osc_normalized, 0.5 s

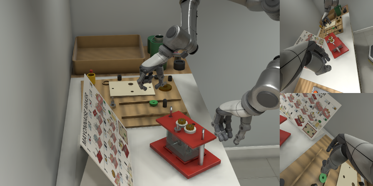R 549 -427 125, 6 4 -100, 97 -24 5, 19, tips 16 26 122, 17 75 123, 6 47 80, -11 43 71. L 653 115 249, 0 0 -100, -6 100 0, 14, tips 16 -35 134, 25 -66 135, 6 -66 135, -11 -66 131. Base. Camera 1401 765 925, -49 -72 -49, -83 56 0

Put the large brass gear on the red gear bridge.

[-0.556, -0.468, -0.136, -0.029, 0.045, -0.164, 0.63, 0.000, 0.000, 0.000, 0.000, 0.000, 0.000, 0.000, 0.000, 0.000, 0.000, 0.000, 0.000, 0.000, 0.000, 0.000, 0.000, 0.000, 0.000, 0.73, 0.000, 0.000, 0.000, 0.000, 0.000, 0.000, 0.000, 0.000, 0.000, 0.000, 0.000, 0.000, 0.000, 0.000, 0.000]
